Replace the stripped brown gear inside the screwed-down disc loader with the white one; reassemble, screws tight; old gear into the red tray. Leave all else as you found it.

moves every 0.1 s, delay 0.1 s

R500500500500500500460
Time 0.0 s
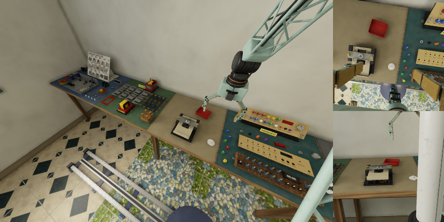C546 R586635367500600500588500453176e570461292

R498501500500502500460
R494503499500505500460
R489506498500509500460
R484509498500513500460
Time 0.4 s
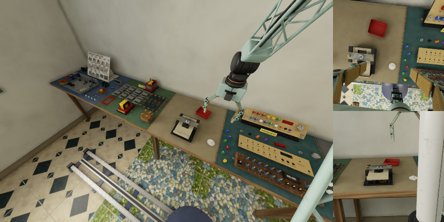C546 R584636367500600500585500448151e570461292

R480511498500515500460
R478511498500516500460
R479511498500518500460
R478511497500518501460
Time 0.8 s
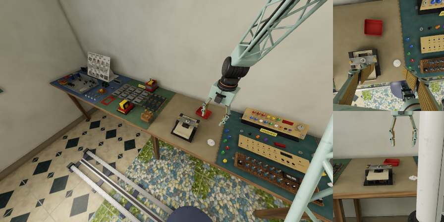C546 R576641366501600500570499429101e566462295

R478511497500517501460
R478511498501517501460
R478512498500518501460
R478512497500518501469
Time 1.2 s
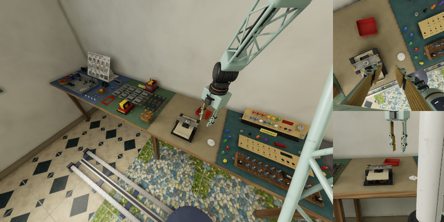C546 R566646365501600500548500412044e561463298

R478512497500517501500
R478511497500517501500
R479511498500518501500
R478511497500518501500
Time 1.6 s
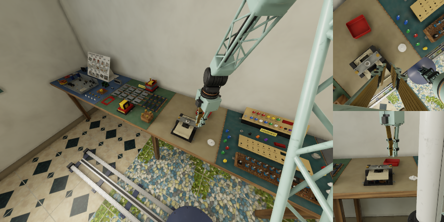C546 R556651364501600500523500403020e556466301

R478512497501517501500
R478512498501517501500
R478511498500518501500
R478511498500518501500
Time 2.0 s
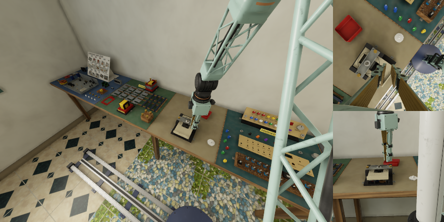C546 R547656363501600500495500400020e550468305

R478512497500517501500
R478512497500517501500
R479511498500517501500
R481510497500516501500
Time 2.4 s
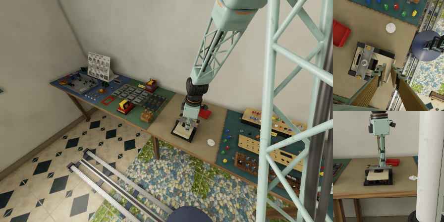C546 R537661361501600500469500405020e543471308

R485508498500512501500
R489506499500508501500
R494503499500505501500
hold
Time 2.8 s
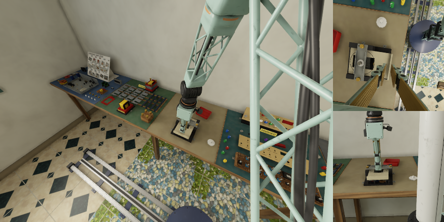C546 R531665361501600500453500412020e538473311

hold
hold
R499500500
R495502499
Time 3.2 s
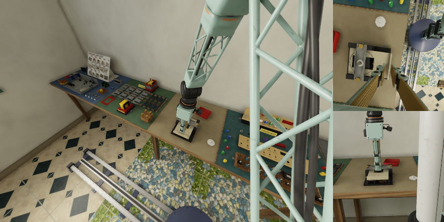C546 R531665360500600500452500412020e538473311

R492506499
R493516499
R497524500
R500526500
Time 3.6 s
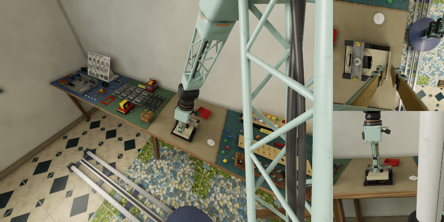C546 R528670360500600500452500412020e536475314

R501521500
R500513500
R500506500
R500502500
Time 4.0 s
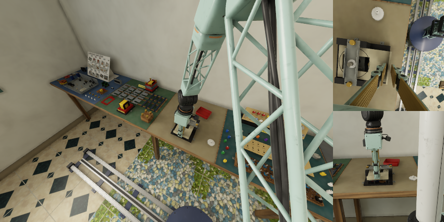C546 R528678360500600499452499412020e535482320

hold
R500500500
R500499500500500500480
R500500500
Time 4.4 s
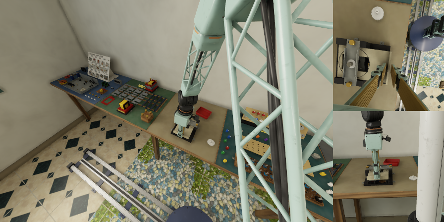C546 R528678360500600500452500412020e535482321

hold
hold
hold
hold
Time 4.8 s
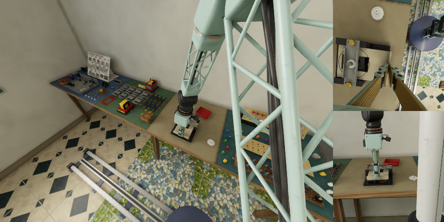C546 R528678360500600500452499412005e535482321

hold
hold
R498499495500500500500
R495498490499500501500
R491499484
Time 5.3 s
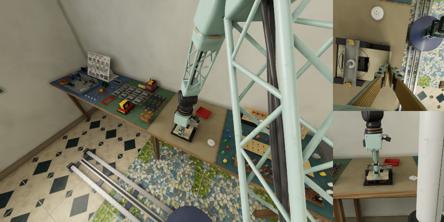C546 R528678359500600499453499412005e535482321

R489500479
R486500475
R485499474
R486500474
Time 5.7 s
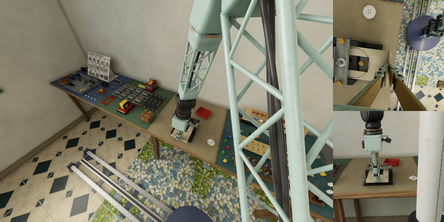C546 R523678351499600499453499412005e531480318

R487499475
R491496483
R495491491
R498482497
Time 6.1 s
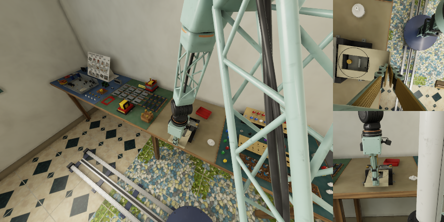C546 R518677341499600500453500412005e526477314

R497476502
R493479509
R486488518
R478496528
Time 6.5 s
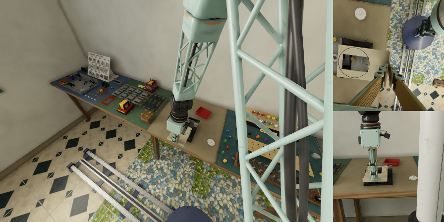C546 R516668341499600499453498412005e527472307

R473500535
R470501539
R469501540
R468501540
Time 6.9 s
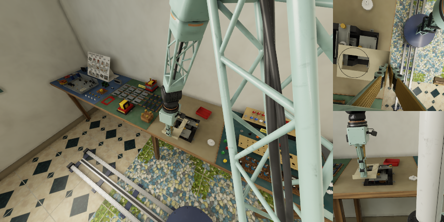C546 R505667355500600497452497412005e521476310

R469502540
R472504535
R476509530
R484518521
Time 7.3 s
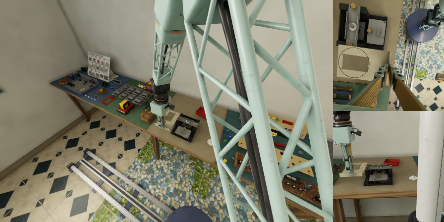C546 R491668372500600497453497412005e514483316

R491528512
R496537505
R499540501
R501530500
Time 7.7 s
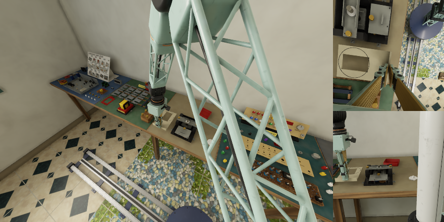C546 R486679379500600497453497412005e509493325

R501516499501500500519
R501505499
hold
hold
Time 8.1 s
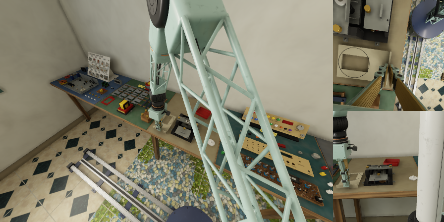C546 R486688378499600498453498412005e507499329

hold
hold
hold
hold
R500493500
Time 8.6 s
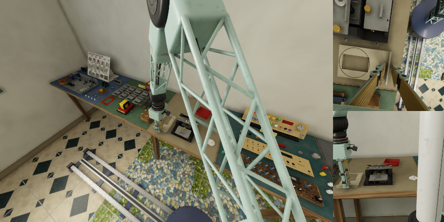C546 R487688378499600498453498412025e507499329

R500485500
R505475499
R512472499
R525477499
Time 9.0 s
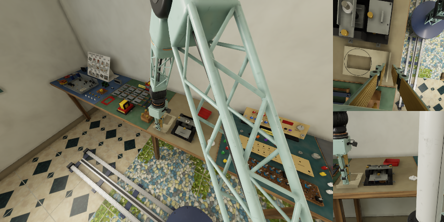C546 R488680378499600499453499412025e509494326

R538487498
R548495499500500500500
R553498498
R555500498500500499500
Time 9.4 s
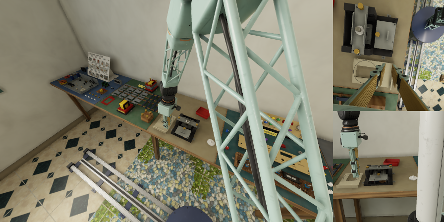C546 R505675378498600499453499412025e520487323

R555500498
R552500498500500498500
R547501498
R535501499
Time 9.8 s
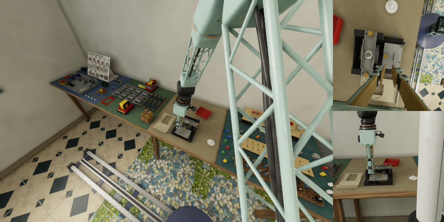C546 R528675377498600500453499412025e536485324

R523500499500500498500
R511500499
hold
hold
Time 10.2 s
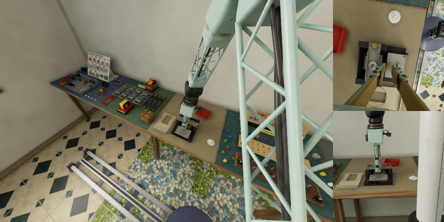C546 R537675377499600500453499412025e543484325

hold
R500509500
R500518500
R500518501
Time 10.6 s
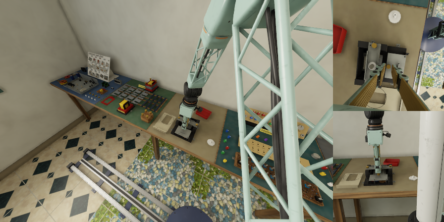C546 R537678377500600500453500412025e543485326

R500510500
hold
hold
R500500500
